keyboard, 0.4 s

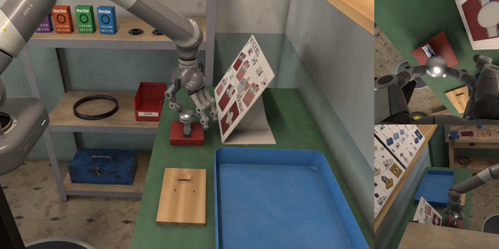R 2 596 1025, 0 100 0, 82 0 -57, 44, tips 0 -36 159, 30 94 176, 0 31 161, -30 95 176. Camera 1517, 0 53 85, 100 0 0

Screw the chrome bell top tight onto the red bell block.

> a1 f1 s1 e49 x15
